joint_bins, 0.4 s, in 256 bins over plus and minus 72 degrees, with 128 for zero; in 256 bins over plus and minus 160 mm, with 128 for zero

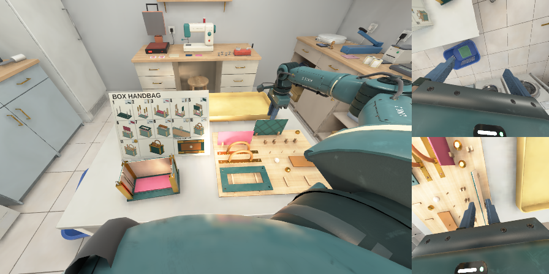R joints 76 72 -86 62 -90 80 -74, 446 -594 142, -1 -1 -100, 89 -45 0, 24. L joints 131 55 -113 79 -69 105 -119, 475 377 426, 0 0 -100, -61 79 0, 110. Torso joints 473. Base. Head -29 46. Camera 100 -39 582, 61 -34 -72, -49 -87 0

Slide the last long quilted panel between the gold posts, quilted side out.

123 128 127 128 130 121 128 56 128 128 128 128 128 128 128 255 128 128 128 128 128 128
